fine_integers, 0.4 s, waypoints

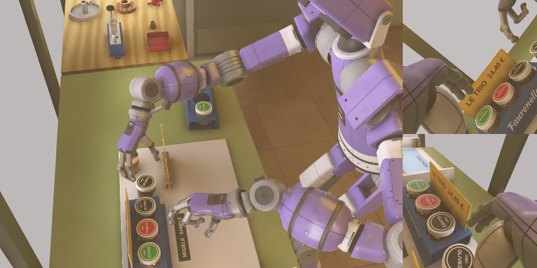R 625 45 129, -23 29 -93, 78 63 0, 82, tips 15 -2 124, 24 95 126, 6 95 125, -10 40 66. L 520 277 169, 42 7 -91, -86 35 -37, 76, tips 15 -1 125, 24 -92 125, 6 -93 126, -10 -40 66. Base. Camera 584 834 1069, -11 -69 -72, -99 15 1
62533,4459,12940,-12014,-25147,-2392,8185,1510,-171,12421,2361,9522,12556,599,9505,12537,-1037,4019,6597,52047,27708,16856,-15727,22382,-2561,7603,1520,-119,12461,2409,-9175,12549,588,-9267,12585,-982,-3995,6568,0,0,0

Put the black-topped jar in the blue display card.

62552,4400,12462,-12042,-25143,-2406,8200,1447,-149,12434,2357,9525,12554,595,9520,12538,-1039,4019,6588,52016,27692,16865,-15718,22382,-2568,7634,1530,-53,12455,2407,-9193,12548,585,-9286,12586,-981,-4012,6498,-11,-1,0
